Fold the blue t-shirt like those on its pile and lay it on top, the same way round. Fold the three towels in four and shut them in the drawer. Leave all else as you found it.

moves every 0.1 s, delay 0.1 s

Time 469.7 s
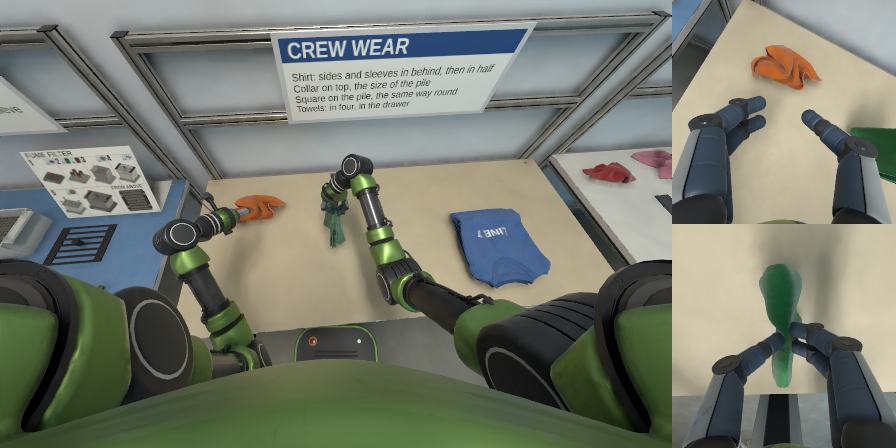C560 R499681367500600500599500516003t500493644i512513645m488513646e542644290 L418656346484579559591489540039t500528645i512472647m488473646e449656241 E500560

R501470499e500471501 L500470499e499472501
R501471499e500471501 L500472499e500472500
R501471499e500471501 L501471499e500472500
R501471499e500471501 L501472499e500472500
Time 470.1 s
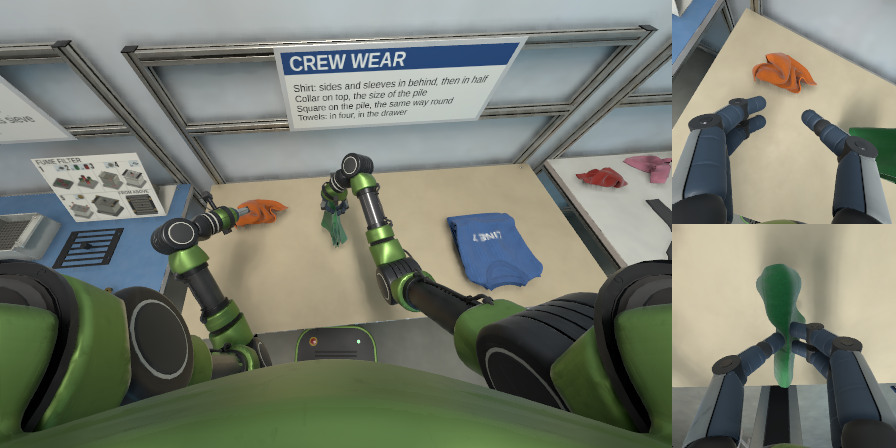C560 R500680367500600500599500516003t500493644i512513645m488513646e542643290 L417655346484579559591489540039t500528645i512472647m488473646e448656241 E500560

R501471499e499471501 L501471499e500472501
R501472499e499471501 L501471499e500472500
R500475499e500472501 L501475499e501472498
R500482499e500476500 L501482499e502476497
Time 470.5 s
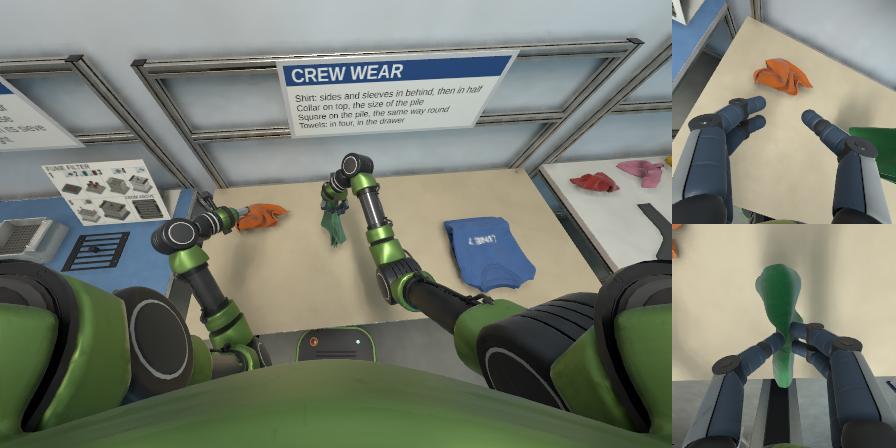C560 R500680367500600500599500516003t500493644i512513645m488513646e542643290 L417655346484579559591489540039t500528645i512472647m488473646e448656241 E500560

hold
hold
hold
L500498499
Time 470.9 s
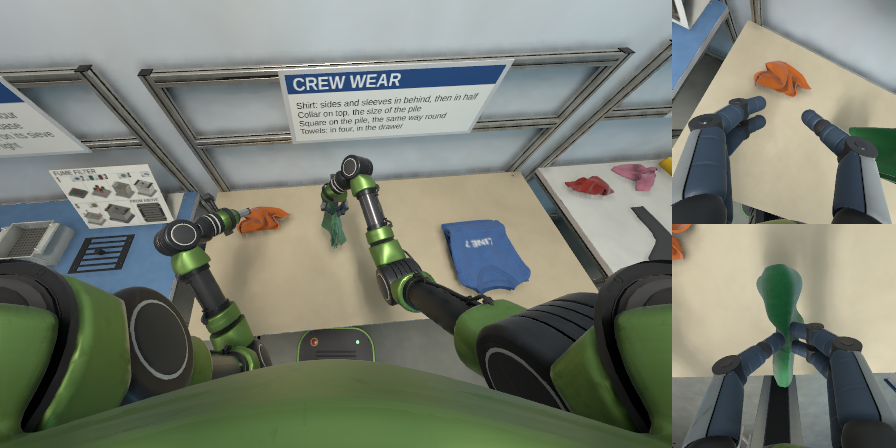C560 R499682367500600500599500516003t500493644i512513645m488513646e542644290 L418657347484579559591489540039t500528645i512472647m488473646e449656240 E500560

hold
hold
hold
hold
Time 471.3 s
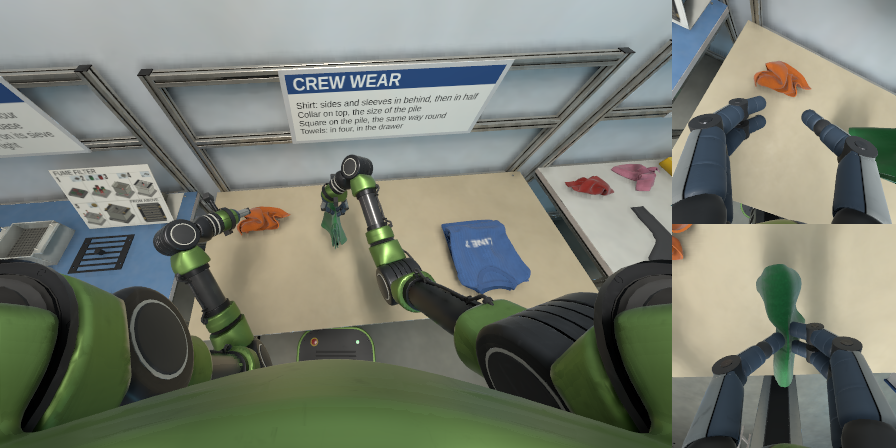C560 R499682367500600500599500516003t500493644i512513645m488513646e542644289 L417657346484579559591489540039t500528645i512472647m488473646e449656240 E500560

hold
hold
hold
hold
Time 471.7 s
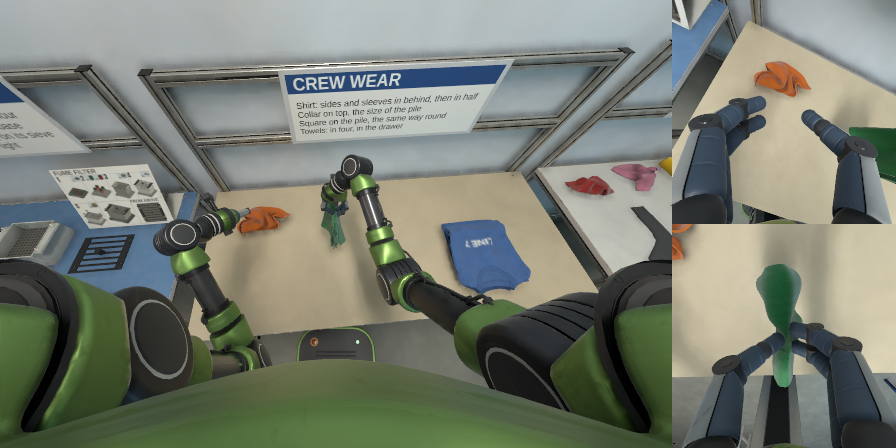C560 R499682367500600500599500516003t500493644i512513645m488513646e542644289 L417657346484579559591489540039t500528645i512472647m488473646e449656240 E500560

hold
hold
hold
hold
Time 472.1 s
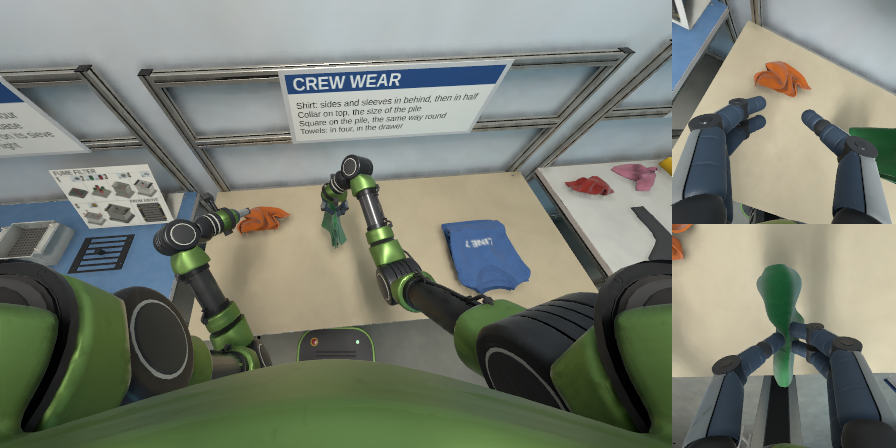C560 R499682367500600500599500516003t500493644i512513645m488513646e542644289 L417657346484579559591489540039t500528645i512472647m488473646e449656240 E500560

hold
hold
hold
hold
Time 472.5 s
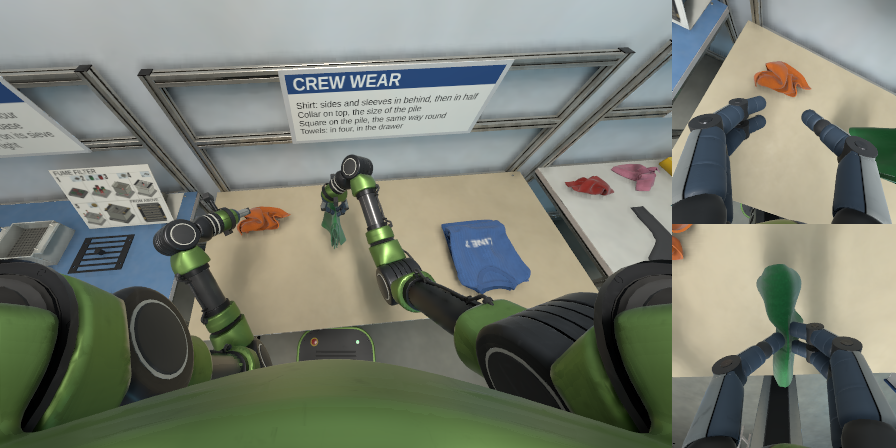C560 R499682367500600500599500516003t500493644i512513645m488513646e542644289 L417657346484579559591489540039t500528645i512472647m488473646e449656240 E500560

hold
hold
hold
hold
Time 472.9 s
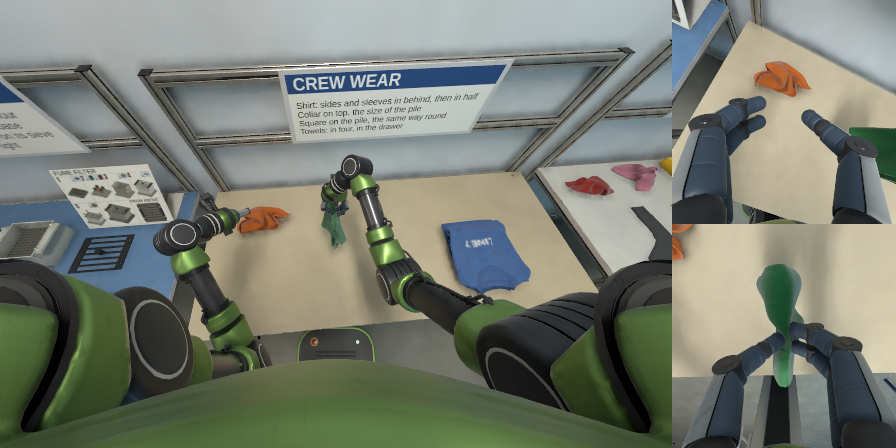C560 R499682367500600500599500516003t500493644i512513645m488513646e542644289 L417657346484579559591489540039t500528645i512472647m488473646e449656240 E500560

hold
hold
B501497497
B504489488
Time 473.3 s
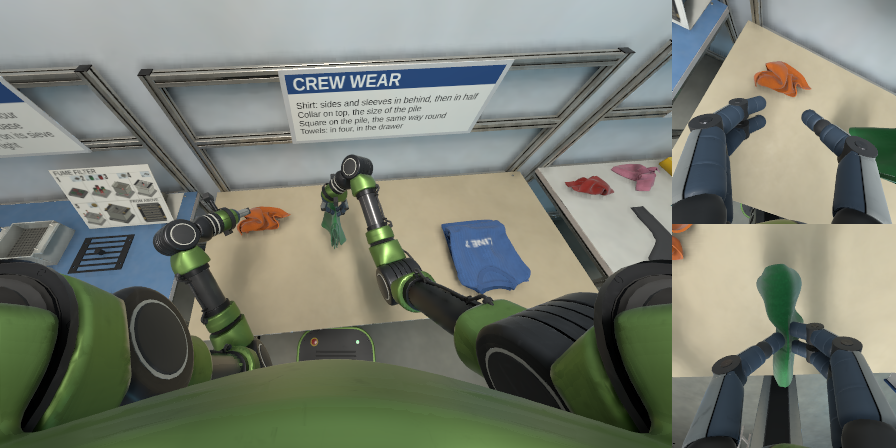C560 R499682367500600500599500516003t500493644i512513645m488513646e542644289 L417657346484579559591489540039t500528645i512472647m488473646e449656240 E500560

B508478476
B512467464
B515456453
B517448444
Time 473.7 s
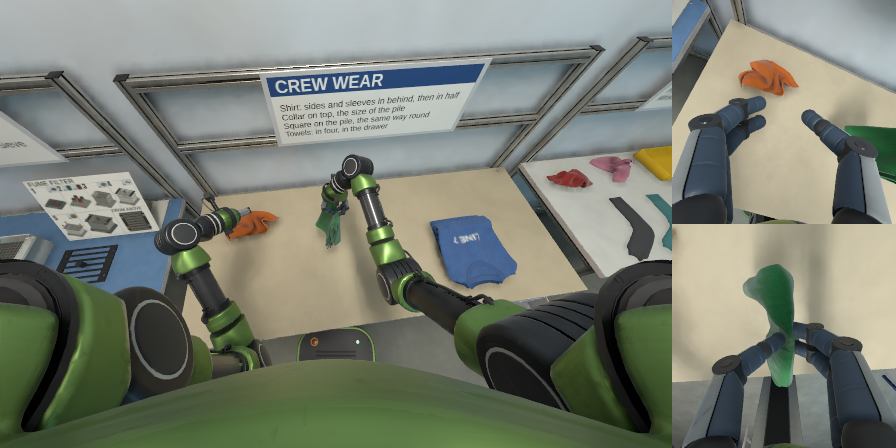C560 R502681368501600500599499516003t500493644i512512645m488513646e546644291 L419657347484579559591488540039t500528645i512472647m488472646e452656242 E500560

B519443438
B520440435
B519440435
B518442436
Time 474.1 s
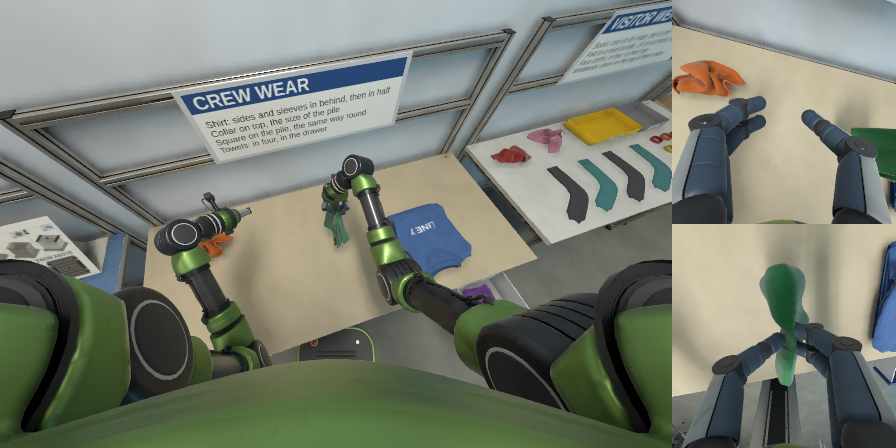C560 R500682367500600500599500516002t500493644i512512645m488513646e542644288 L418657346484579559591489540039t500528645i512472647m488472646e449655239 E500560

R499498496 B517446440
B516452448
B513461458
B510471468
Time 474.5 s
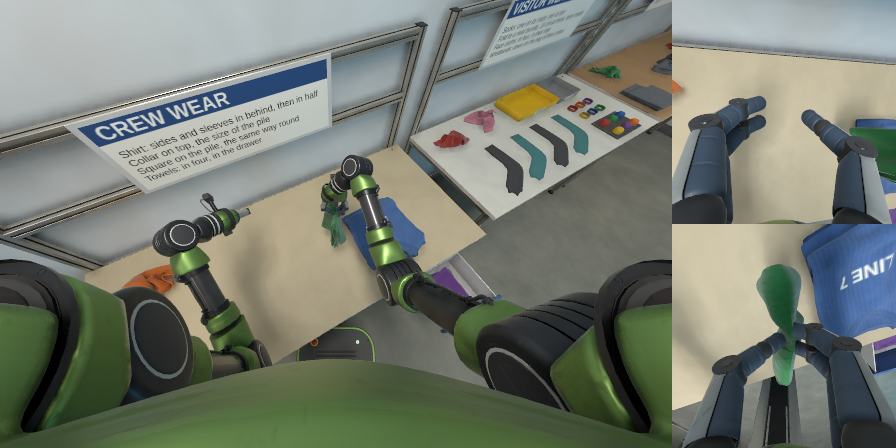C560 R499682367500600500599500516002t500493644i512512645m488513646e541644288 L417657346483579559591489540039t500528645i512472647m488472646e448655240 E500560

B507483480
hold
hold
hold
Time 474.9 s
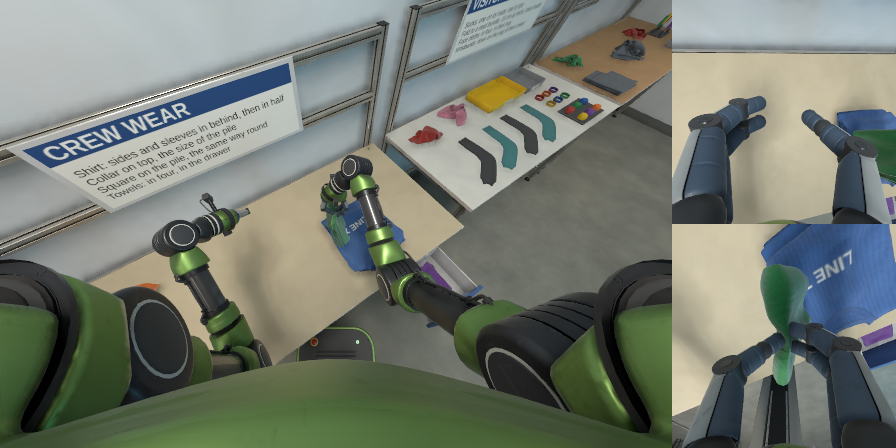C560 R498682367499600500599501516002t500493644i512512645m488513646e539644288 L416657346483579559591490540039t500528645i512472647m488472646e446655239 E500560

R499499499500500499500
hold
hold
hold
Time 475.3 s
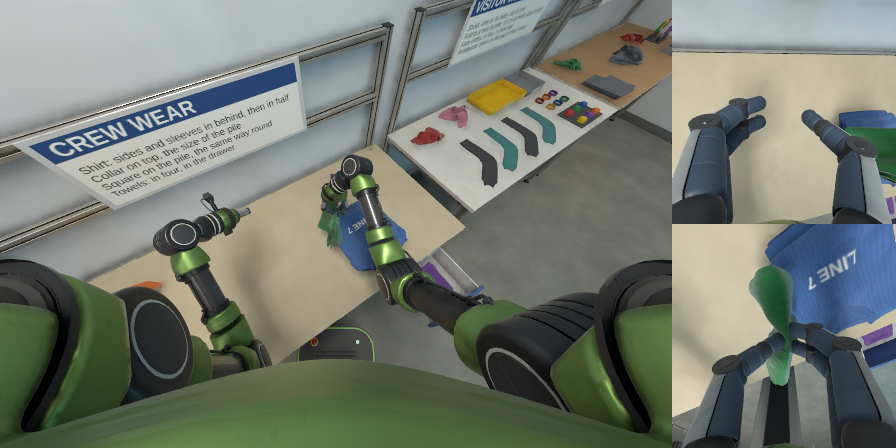C560 R500681367501600500599499516002t500493644i512512645m488513646e544644290 L418657347484579559591489540039t500528645i512472647m488472646e450656241 E500560

hold
hold
hold
hold
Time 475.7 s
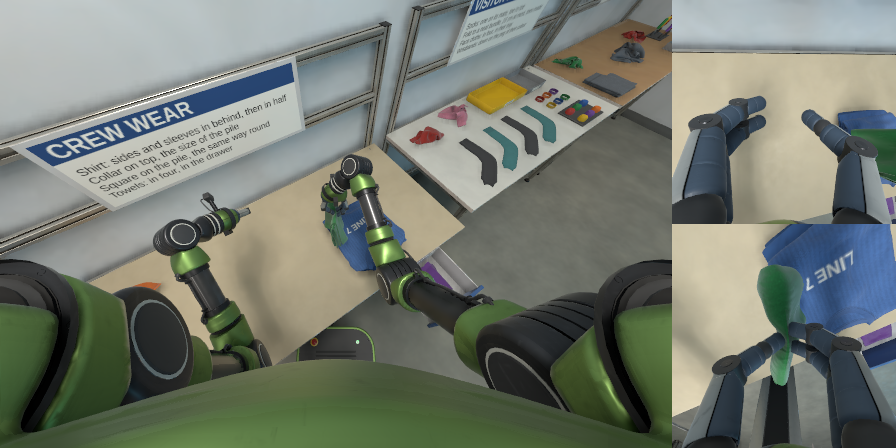C560 R499682367501600500599499516002t500493644i512512645m488513646e542644289 L417657346484579559591489540039t500528645i512472647m488472646e448656240 E500560

hold
L502499499
E499500
E485501
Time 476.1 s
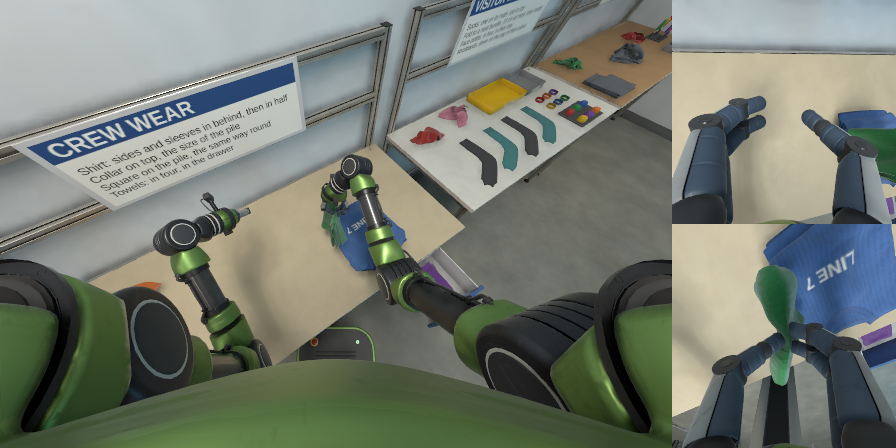C560 R499682367501600500599499516002t500493644i512512645m488513646e542644290 L417657347484579559591489540039t500528645i512472647m488472646e449656241 E500560

E459504
E429508
E412510
E416509
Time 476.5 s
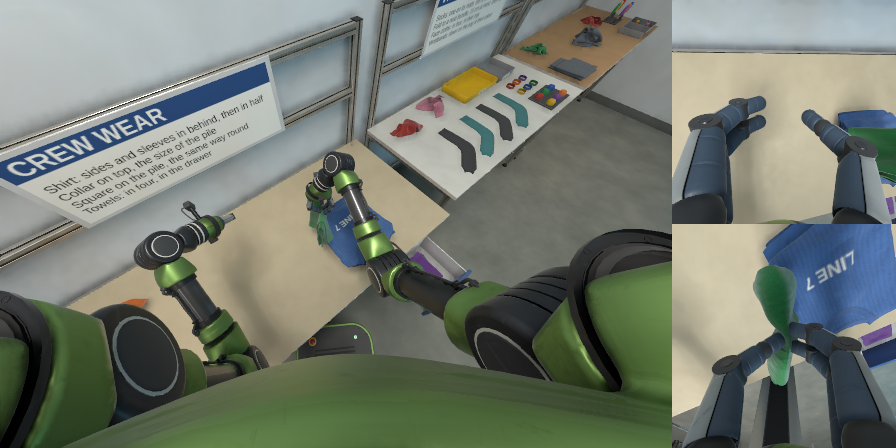C561 R481681366501600500595499530002t500493644i512512645m488513646e534643295 L402657334476579556585489552039t500528645i512472647m488472646e449655233 E492561

E441506
hold
hold
hold
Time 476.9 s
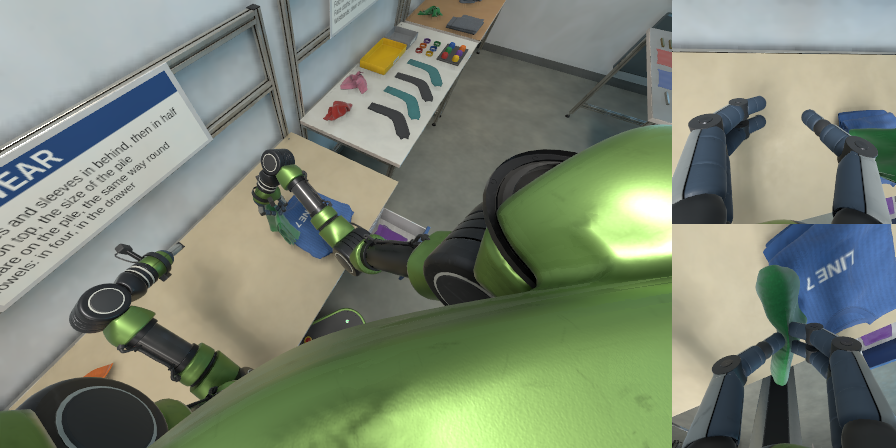C563 R443681355501600500582499557002t500493644i512512645m488513646e515643303 L378656301460579547566489575039t500528645i512472647m488472646e451655219 E475563

hold
hold
hold
hold
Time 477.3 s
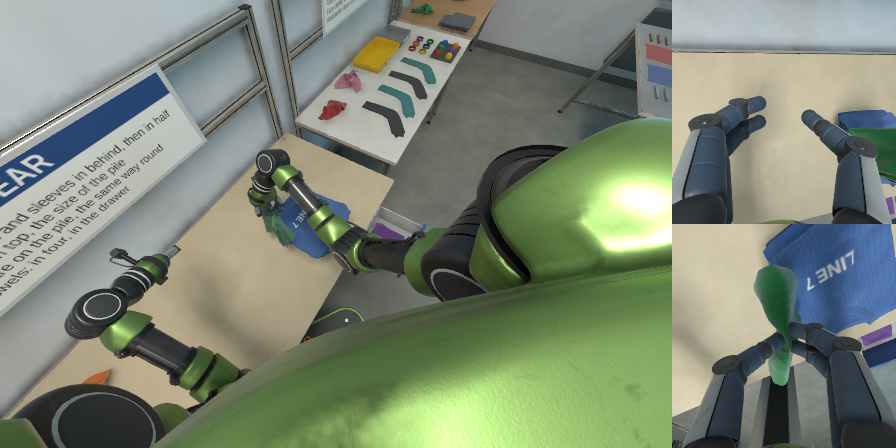C563 R442681354501600500582499558002t500493644i512512645m488513646e514643303 L377656300460579546565489575039t500528645i512472647m488472646e451655218 E474563

hold
R503499500
R504499501500501500500
R507498503500502500500
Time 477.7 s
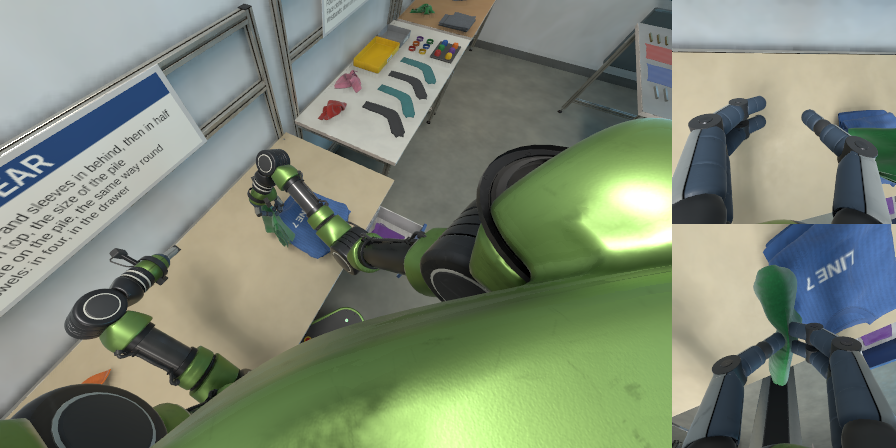C563 R442681354501600500582499558002t500493644i512512645m488513646e514643303 L377656300460579546565489575039t500528645i512472647m488472646e451655218 E474563

R510498505500503500500
R513498508500504500500
R516498510500505500500
R519497512500506500500
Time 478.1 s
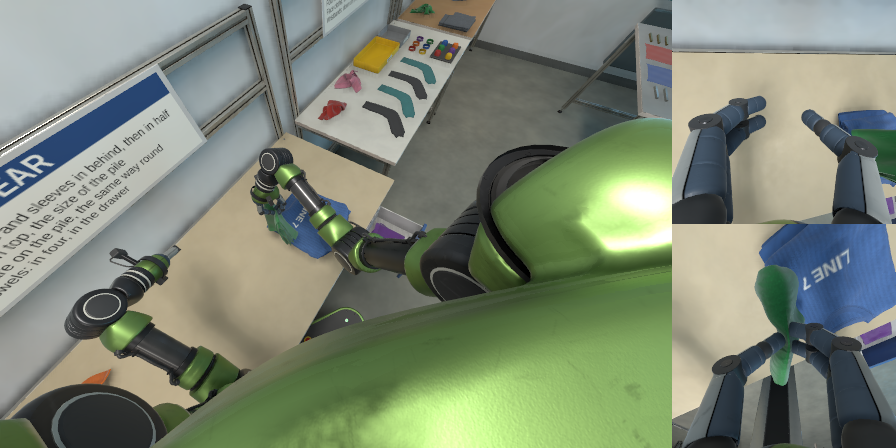C563 R444680356501600500583499556002t500493644i512512645m488513646e515643303 L377656300460579546565489575039t500528645i512472647m488472646e451655218 E474563

R522496513500507500500
R525496515500508500500
R528496517500509500500
R532496518500510500500
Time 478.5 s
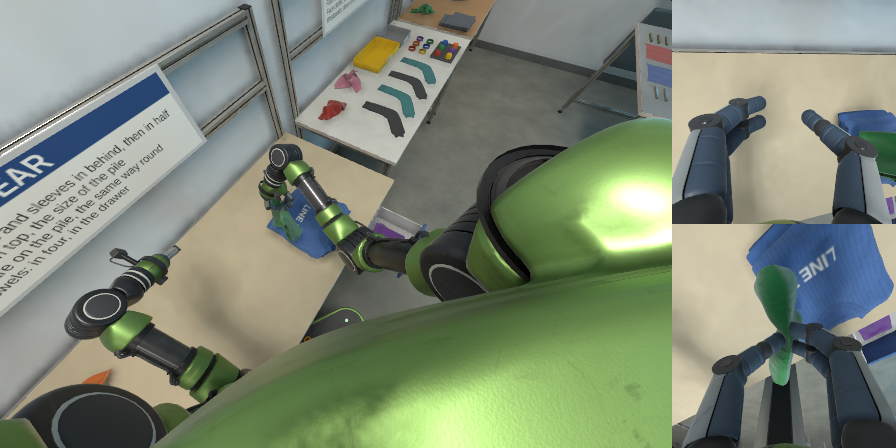C563 R450680360500600500587500549002t500493644i512512645m488513646e518644303 L377656300460579546565489575039t500528645i512472647m488472646e451655218 E474563

R535496519500511500500
R538496519500512500500
R540495520501513500500
R541495519501513500500
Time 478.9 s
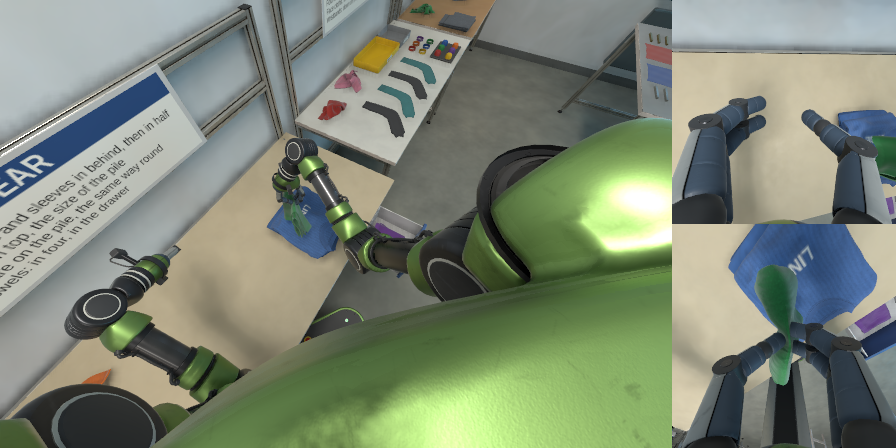C563 R461679367500600500592500539002t500493644i512512645m488513646e523645304 L377656300460579546565489575039t500528645i512472647m488472646e451655218 E474563

R541496518500513499500
R542496516500513499500
R542496515500513500500t500530480
R542497514500513500500
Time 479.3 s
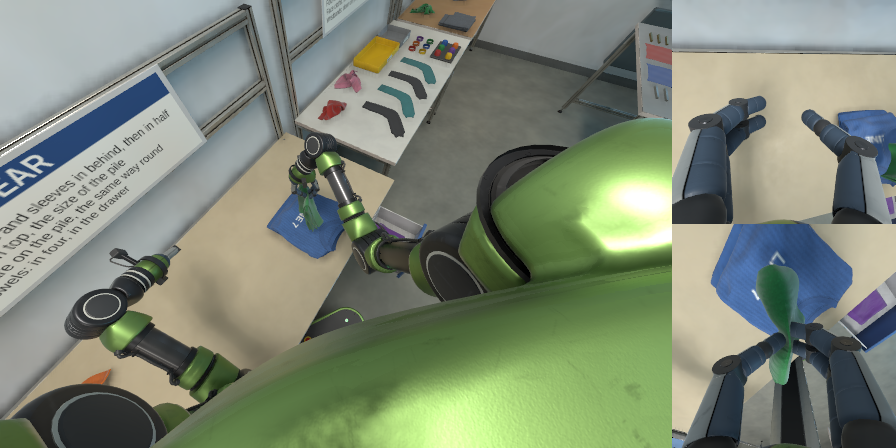C563 R474677373500600500597500525001t500493644i512512645m488513646e528647304 L377656300460579546565489575039t500528645i512472647m488472646e451655218 E474563

R542498513500513500500
R543498512500513500500
R544498511500513500500
R544499509500513500500
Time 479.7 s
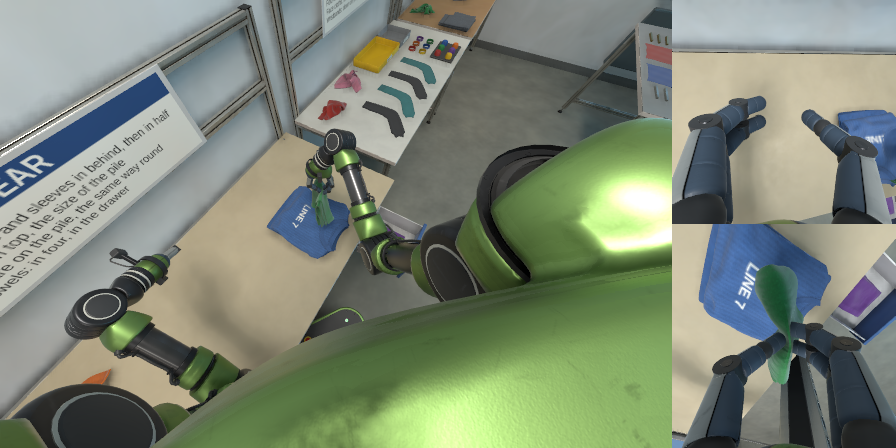C563 R488677378500600500599500510001t500494644i512512645m488513646e534648303 L377656300460579546565489575039t500528645i512472647m488472646e451655218 E474563

R544499507501513499500
R544499506501512499500
R544499505500512499500
R544499504500512500500
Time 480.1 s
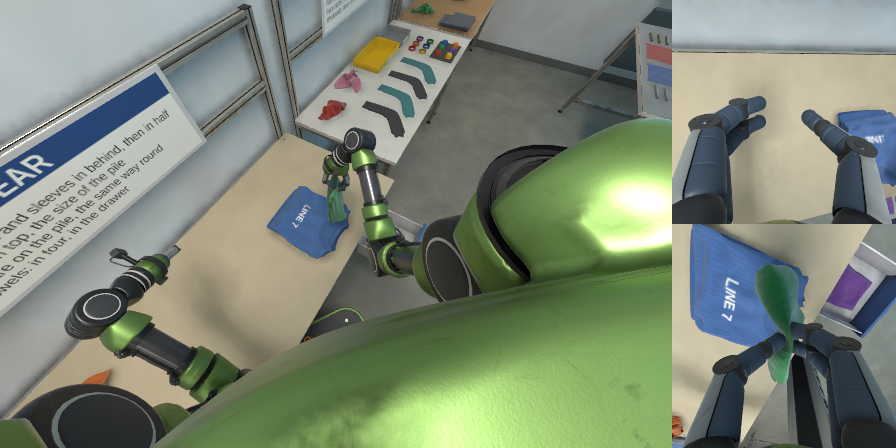C563 R503677381500600500600500496001t500494644i512512645m488513646e538649301 L377656300460579546565489575039t500528645i512472647m488472646e451655218 E474563

R545499503500512500500
R545499502500512500500
R545500501500511499500
R544500499500511499500
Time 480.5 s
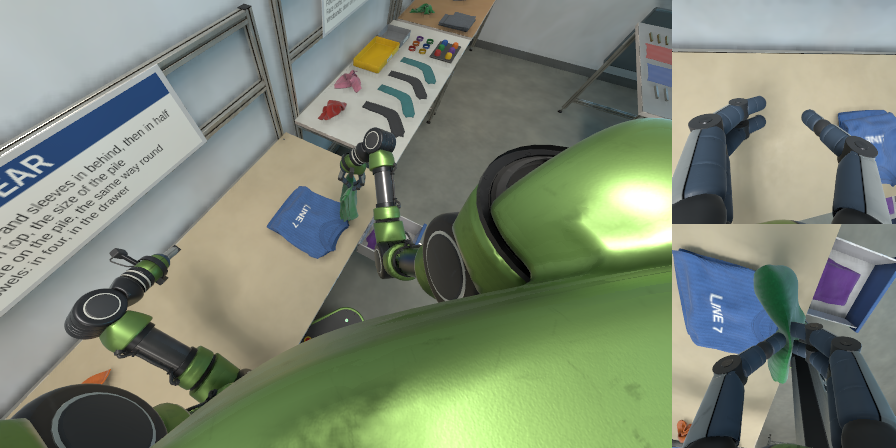C563 R517676383499600500598501482001t500494644i512512645m488513646e543650299 L377656300460579546565489575039t500528645i512472647m488472646e451655218 E474563

R544499498500511499500
R544499497500511500500
R543500497500511500500
R540500496500510500500
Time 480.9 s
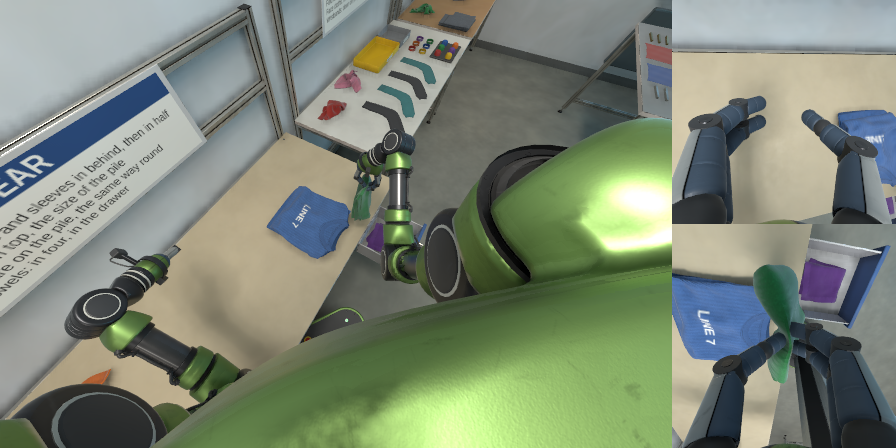C563 R532677383500600500596500470001t500494644i512512645m488513646e546651297 L377656300460579546565489575039t500528645i512472647m488472646e451655218 E474563

R537500495500510499500
R534499495500509499500
R530499495500508499500
R526499495500506499500
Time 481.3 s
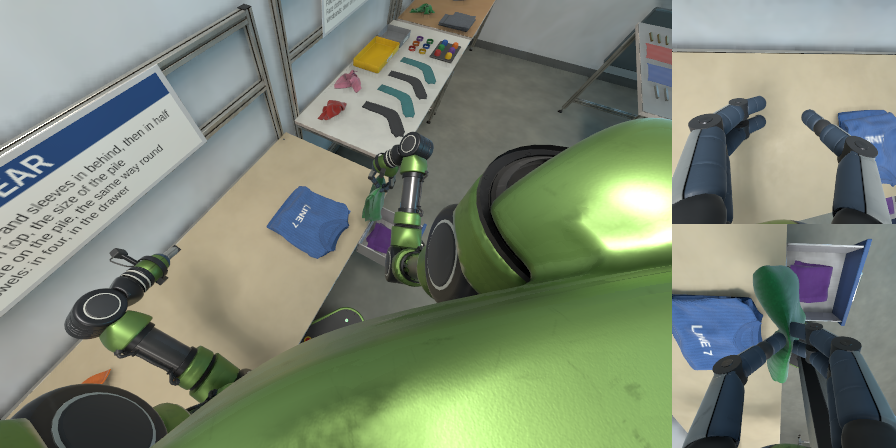C563 R544677382500600500592500460001t500494644i512512645m488513646e549651295 L377656300460579546565489575039t500528645i512472647m488472646e451655218 E474563

R523500495500505500500
R519500495500505500500
R515500496
R511499496500503499500
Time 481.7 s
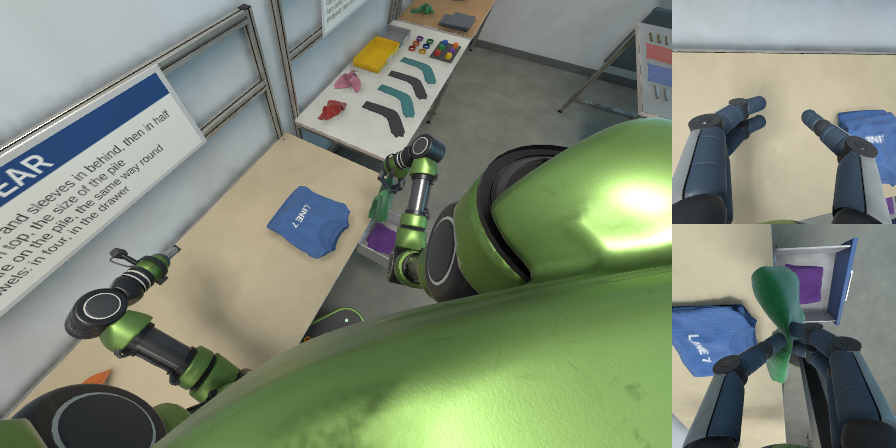C563 R553677380500600500589500454001t500494644i512512645m488513646e551652293 L377656300460579546565489575039t500528645i512472647m488472646e451655218 E474563

R508499497
hold
R502499498500501500500
hold
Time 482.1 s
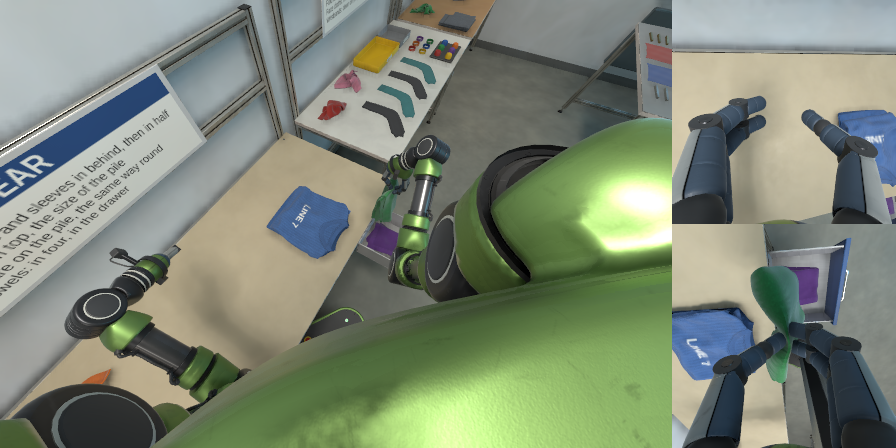C563 R556677380500600500588500452001t500494644i512512645m488513646e551652293 L377656300460579546565489575039t500528645i512472647m488472646e451655218 E474563

hold
hold
hold
hold
R499499499
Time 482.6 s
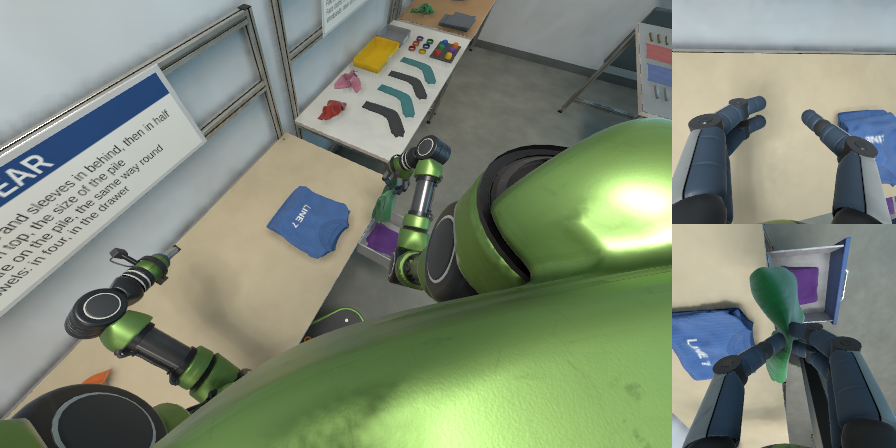C563 R556677380500600500588500452001t500494644i512512645m488513646e551652293 L377656300460579546565489575039t500528645i512472647m488472646e451655218 E474563

hold
hold
hold
hold
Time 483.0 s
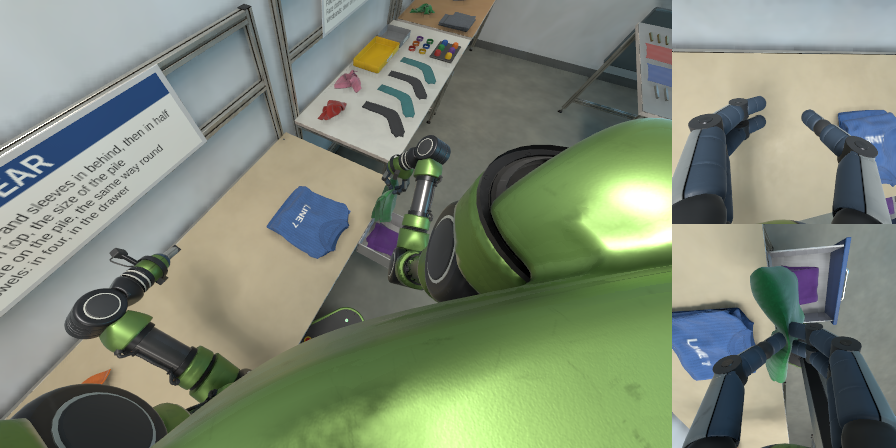C563 R556677380500600500588500452001t500494644i512512645m488513646e551652293 L377656300460579546565489575039t500528645i512472647m488472646e451655218 E474563

R500501498 L500502499
R500506498e500506500 L500506499e499506500
R500512498e500513500 L500512499e499513501
R500518499e500520501 L500518498e499520501
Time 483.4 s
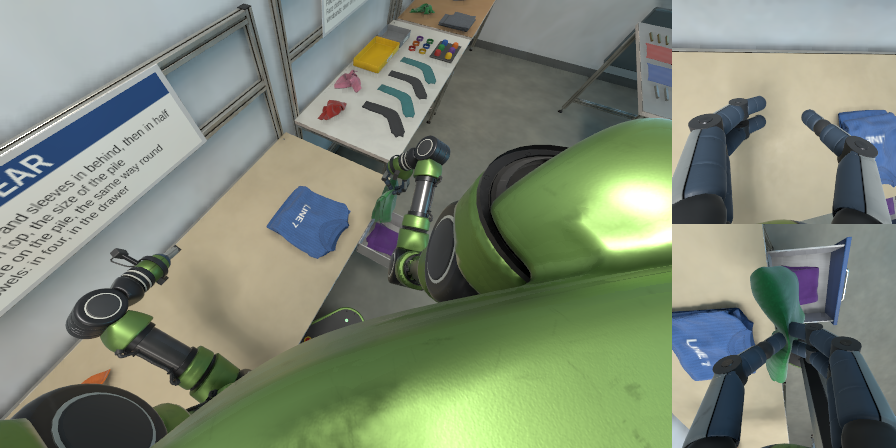C563 R555678380500600500588500452001t500494644i512512645m488513646e551651293 L377657300460579546565489575039t500528645i512472647m488472646e451654218 E474563

R500523499e500524500 L500524499e500524500
R500529499e500526499 L500530499e501526499
R500532499e500527498 L500532499e502527499
R500530499e500527499 L500530498e501527499
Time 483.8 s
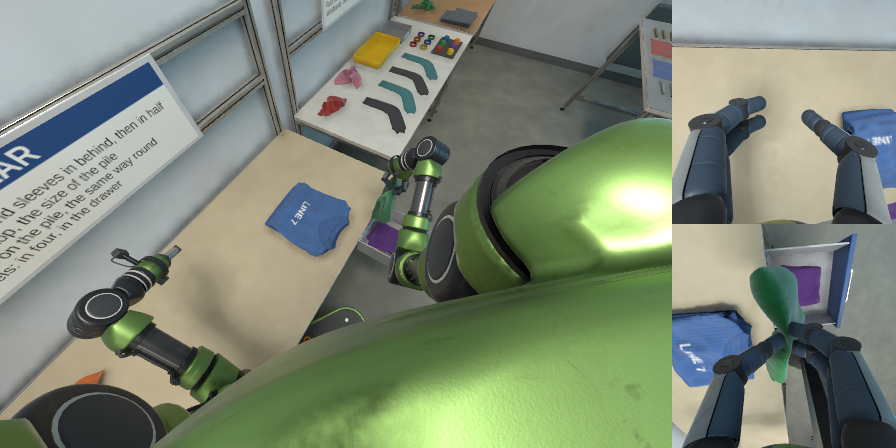C563 R555678380500600500588500452001t500494644i512512645m488513646e551651293 L377657300460579546565489575039t500528645i512472647m488472646e451654218 E474563

R500527499e500527500 L500528498e500527500
R500526499e500527500 L500527498e500527500
R500525499e500527500 L500526499e499527501
R500526499e500527500 L500526499e499527501
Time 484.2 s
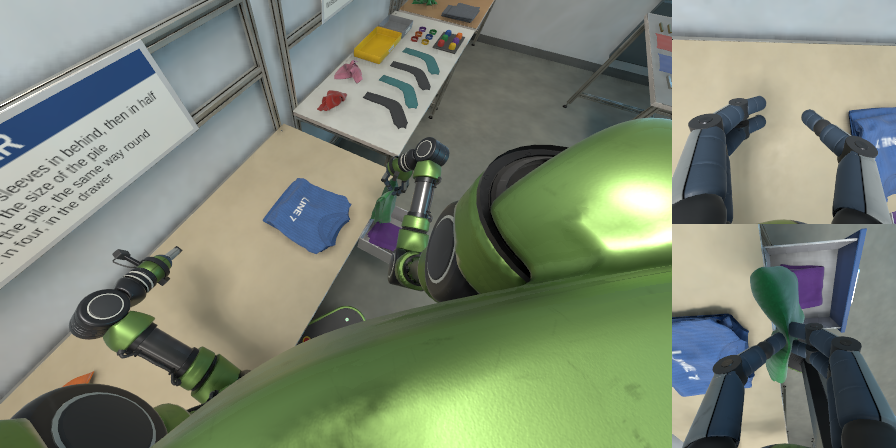C563 R555679380500600500588500452001t500494644i512512645m488513646e551651292 L377658300460579546565489575039t500528645i512472647m488472646e451654217 E474563

R500527499e500527500 L500527499e499527500
R500526499e500527500 L500526499e499527501
R500526498e500527500 L500527499e500527500
R500525498e500527500 L500525499e499527501
